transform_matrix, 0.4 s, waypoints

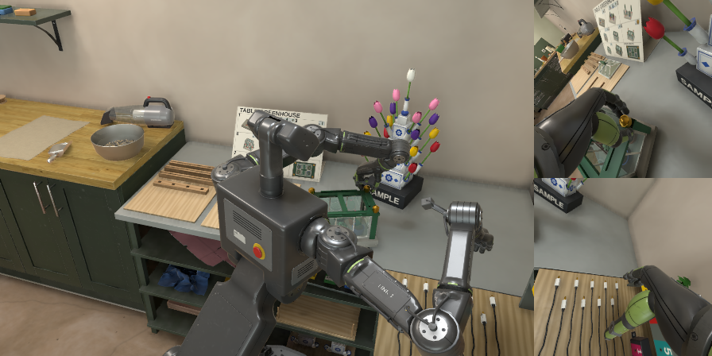R 333 -419 254, 0 0 -100, 100 0 0, 96, tips 15 -12 123, 21 106 124, 4 106 125, -13 107 122, -28 104 102. L 539 35 164, 0 0 -100, 14 -99 0, 26, tips 15 -26 125, 24 -67 125, 6 -67 125, -10 -40 66, -21 -39 59. Base. Camera -652 -740 1065, 57 63 -53, 74 -67 -1
right matrix: 0.000 1.000 -0.002 0.333 1.000 0.000 0.000 -0.419 0.000 -0.002 -1.000 0.254; gripper: 0.096; thumb: 0.015 -0.012 0.123; index: 0.021 0.106 0.124; middle: 0.004 0.106 0.125; ring: -0.013 0.107 0.122; little: -0.028 0.104 0.102
left matrix: 0.991 0.136 0.002 0.539 0.136 -0.991 0.003 0.035 0.002 -0.003 -1.000 0.164; gripper: 0.026; thumb: 0.015 -0.026 0.125; index: 0.024 -0.067 0.125; middle: 0.006 -0.067 0.125; ring: -0.010 -0.040 0.066; little: -0.021 -0.039 0.059
base: 0.000 0.000 0.000

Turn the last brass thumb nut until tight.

right matrix: 0.000 1.000 -0.001 0.333 1.000 0.000 -0.001 -0.419 -0.001 -0.001 -1.000 0.254
left matrix: 0.898 -0.440 0.010 0.539 -0.440 -0.898 0.000 0.035 0.008 -0.004 -1.000 0.164; gripper: 0.015; thumb: 0.015 -0.033 0.123; index: 0.023 -0.062 0.125; middle: 0.006 -0.064 0.124; ring: -0.010 -0.040 0.064; little: -0.021 -0.039 0.057
base: 0.001 0.000 0.001
